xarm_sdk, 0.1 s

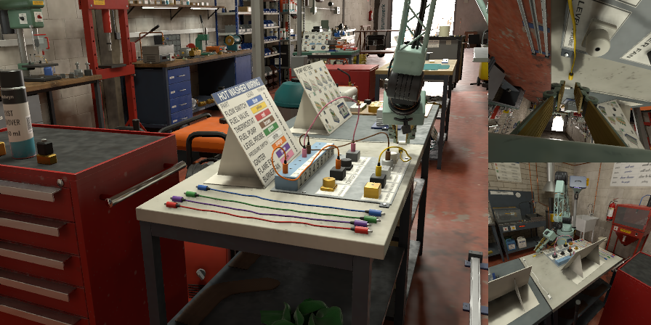R 411 -682 926, 9 -78 -61, 99 11 0, 27. Base. Camera 231 980 1315, 40 -87 -28, -91 -41 -3
arm.set_servo_cartesian([410.8, -682.4, 926.3, -179.6, 52.1, 96.9])
arm.set_gripper_position(128)
base.move(0.0, 0.0, 0.0)

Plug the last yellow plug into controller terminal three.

arm.set_servo_cartesian([411.8, -682.8, 922.3, -179.7, 52.0, 96.9])
base.move(0.0, -0.1, 0.0)
